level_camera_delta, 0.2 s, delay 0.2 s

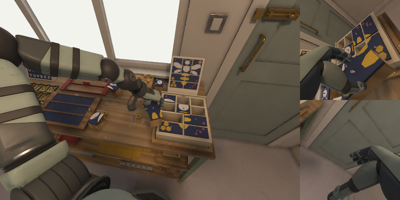R 485 368 105, 0 100 0, 44 0 90, 81, tips 13 -10 103, 18 89 104, 3 90 105, -11 90 102. L 15 454 349, 0 100 2, -97 1 -24, 49, tips 13 -8 105, 20 -70 105, 5 -70 106, -8 -36 47. Base. Head 26 49. Camera 630, 0 75 66, 100 0 0

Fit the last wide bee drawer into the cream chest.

R500500500500500500500 L542499507502432500485t500486499i499507500m500507499r500500500 B500500500
